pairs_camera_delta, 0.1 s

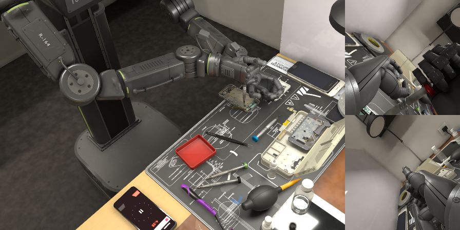R 238 -144 882, 93 -34 14, 34 69 -64, 0, tips 46 84 65, 19 39 48, 4 38 45, -11 35 39, -24 37 54. L 243 -42 902, -19 76 -63, -97 -7 22, 12, tips 14 -22 90, 15 -57 92, 6 -36 62, -9 -34 55, -18 -33 50. Base. Camera 763, -11 -65 -75

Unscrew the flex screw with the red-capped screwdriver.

R: position x=+0 y=+0 z=+0 index index_x=+0 index_y=+2 index_z=-1 middle middle_x=+0 middle_y=+2 middle_z=+0 ring ring_x=+0 ring_y=+1 ring_z=-1 little little_x=+0 little_y=+1 little_z=-1 | L: position x=+0 y=+1 z=+0 rotation rx=+0.1 ry=-0.1 rz=+0.0 thumb thumb_x=+0 thumb_y=+0 thumb_z=+0 index index_x=+0 index_y=+1 index_z=+0 middle middle_x=+0 middle_y=+0 middle_z=-1 ring ring_x=+0 ring_y=+0 ring_z=+0 little little_x=+0 little_y=+0 little_z=+0 | base forward=+0 left=+0 turn_left=+0.0
